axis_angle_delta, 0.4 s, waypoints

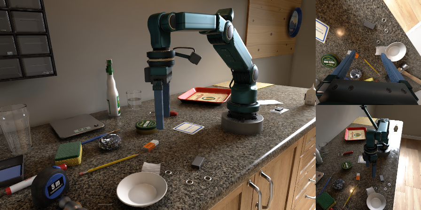R 271 261 132, 0 0 -100, 9 100 0, 80. Camera 214 754 315, 14 -95 -28, -99 -13 -4

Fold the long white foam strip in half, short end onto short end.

done
